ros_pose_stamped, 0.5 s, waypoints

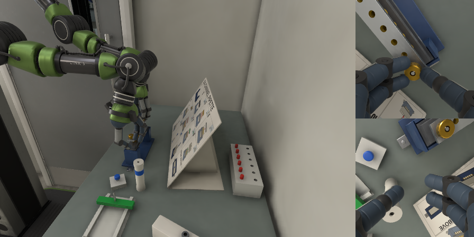R 670 -135 154, 9 19 -98, 42 88 21, 24, tips 0 -21 146, 12 20 146, -12 20 147. L 634 75 134, 9 -10 -99, -73 67 -13, 10, tips 0 14 145, 12 -13 146, -12 -13 145. Base. Camera 885 -650 533, -12 87 -47, 99 14 2
right_pose: {position: {x: 0.6696, y: -0.1348, z: 0.1537}, orientation: {x: 0.218, y: 0.970, z: 0.102, w: 0.023}}
right_gripper: {position: 0.0236}
right_thumb: {thumb_x: 0.0000, thumb_y: -0.0209, thumb_z: 0.1458}
right_index: {index_x: 0.0115, index_y: 0.0196, index_z: 0.1462}
right_middle: {middle_x: -0.0115, middle_y: 0.0199, middle_z: 0.1465}
left_pose: {position: {x: 0.6340, y: 0.0746, z: 0.1340}, orientation: {x: -0.400, y: 0.914, z: -0.062, w: 0.021}}
left_gripper: {position: 0.0103}
left_thumb: {thumb_x: 0.0000, thumb_y: 0.0143, thumb_z: 0.1446}
left_index: {index_x: 0.0115, index_y: -0.0135, index_z: 0.1460}
left_middle: {middle_x: -0.0115, middle_y: -0.0127, middle_z: 0.1454}
base: {forward: 0.0000, left: 0.0000, turn_left: 0.000}

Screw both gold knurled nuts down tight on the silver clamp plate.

right_pose: {position: {x: 0.6698, y: -0.1281, z: 0.1541}, orientation: {x: -0.394, y: 0.916, z: 0.076, w: -0.034}}
right_gripper: {position: 0.0237}
right_thumb: {thumb_x: 0.0000, thumb_y: -0.0210, thumb_z: 0.1458}
right_index: {index_x: 0.0115, index_y: 0.0197, index_z: 0.1461}
right_middle: {middle_x: -0.0115, middle_y: 0.0192, middle_z: 0.1468}
left_pose: {position: {x: 0.6380, y: 0.0747, z: 0.1336}, orientation: {x: 0.238, y: 0.969, z: -0.062, w: -0.016}}
left_gripper: {position: 0.0000}
left_thumb: {thumb_x: 0.0000, thumb_y: 0.0082, thumb_z: 0.1424}
left_index: {index_x: 0.0115, index_y: -0.0066, index_z: 0.1435}
left_middle: {middle_x: -0.0115, middle_y: -0.0083, middle_z: 0.1438}
base: {forward: 0.0000, left: 0.0001, turn_left: 0.000}
